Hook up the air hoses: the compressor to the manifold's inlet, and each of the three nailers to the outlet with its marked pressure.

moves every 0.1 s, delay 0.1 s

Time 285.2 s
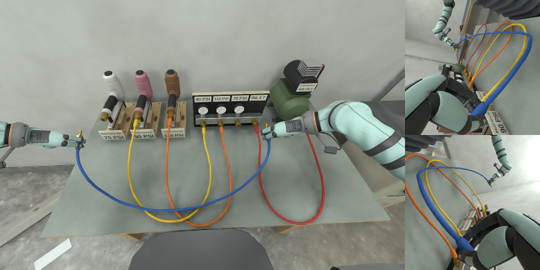C551 R553609335480588544402483489011t513527604i520551605m505550605e622582261 L398609327514588546401516500011t512472604i520449606m506449605e368581238 E497549

hold
hold
hold
hold
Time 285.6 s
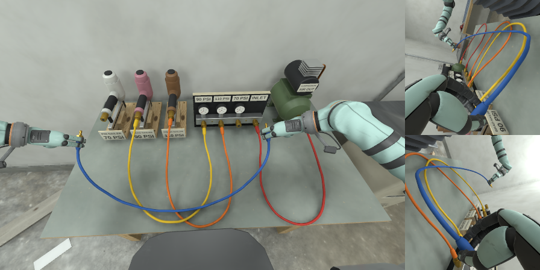C551 R553609335480588544402484489011t513527604i520551605m505550605e623582260 L398610326514588546401516500011t512472604i520449606m506449605e369581237 E497549

hold
R497507503498500499500 L500502504498500503500
R492516508496501497500 L500506509496499506500
R488526513494501496500 L500510514493498510500
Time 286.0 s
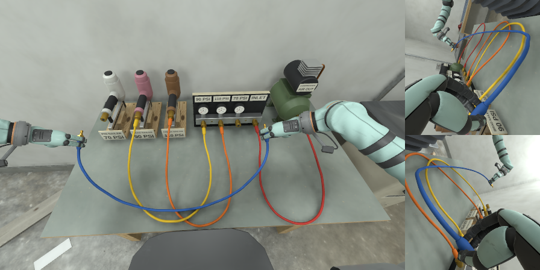C551 R551613337482589541402485490011t513527604i520550605m505550605e621583263 L398611329510590543401512499011t512472604i520449606m506449605e368580241 E497549

R486532515492501495500 L499512517491498513500
R485535516491502494500 L499513519491498514500
R484535517491502494500 L500513519491497514500
R485534519491501494500 L500513521491497514500
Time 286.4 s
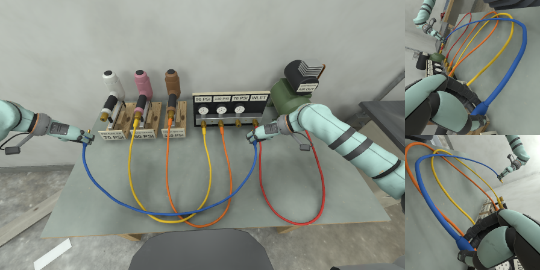C551 R545630344491595529401492494011t513527604i520550605m505550605e611589274 L397618336490595530401491495011t512472604i520449605m506449605e370577253 E497549

R487531522492501495500 L500514523491498513500
R490522523493501496500 L500512525492499509500
R495513522495501496500 L501509524493499506500
R498507518497501497500 L501505519495500504500
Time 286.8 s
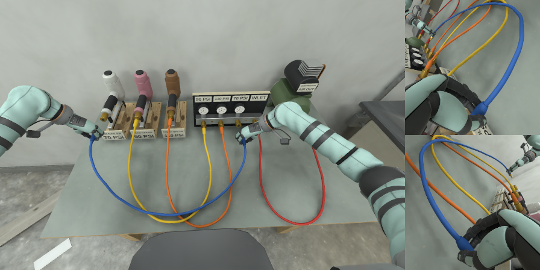C551 R541641354498598518400498495011t513527604i520550605m505550605e599591286 L396625347476596517403476495011t512472604i520449605m506449605e378577269 E497549

R499503512498500498500 L502502513498500502500
R500499505499500499500 L502500506
R500498500 L501499501500500501500
L500498498
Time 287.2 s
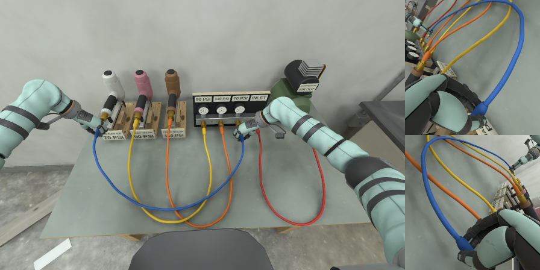C551 R540642357499599515400500496011t513527604i520550605m505550605e595591289 L396626351473595514404474496011t512472604i520449605m506449605e382577274 E497549

hold
hold
hold
hold
R501497499
